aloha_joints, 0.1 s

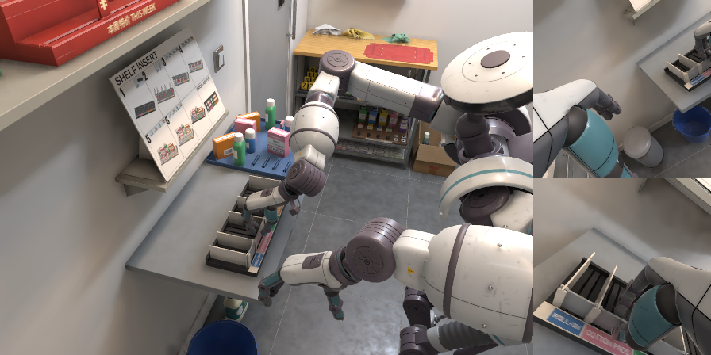R joints 130 14 -108 113 52 -80 107, 664 156 75, 7 1 -100, 100 1 7, 12, tips 21 41 153, 29 74 155, 5 74 154. L joints 78 129 -45 135 102 -43 20, 439 506 262, 0 0 -100, -100 0 0, 119, tips 22 14 152, 30 -130 154, 6 -130 154. Torso joints 391. Base. Camera 342 1014 972, 26 -75 -61, -95 -33 0
[1.357, 2.249, -0.793, 2.358, 1.774, -0.745, 0.357, 1.00, 0.022, 0.014, 0.152, 0.030, -0.130, 0.154, 0.006, -0.130, 0.154, 2.276, 0.237, -1.880, 1.966, 0.900, -1.402, 1.866, 0.10, 0.021, 0.041, 0.153, 0.029, 0.074, 0.155, 0.005, 0.074, 0.154, 0.391, 0.000, 0.000, 0.000]

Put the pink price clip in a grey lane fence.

[1.355, 2.248, -0.794, 2.360, 1.770, -0.743, 0.360, 1.00, 0.022, 0.014, 0.152, 0.030, -0.130, 0.154, 0.006, -0.130, 0.154, 2.309, 0.263, -1.863, 1.980, 0.941, -1.418, 1.861, 0.10, 0.021, 0.041, 0.153, 0.029, 0.075, 0.154, 0.006, 0.075, 0.154, 0.392, 0.000, 0.000, 0.000]
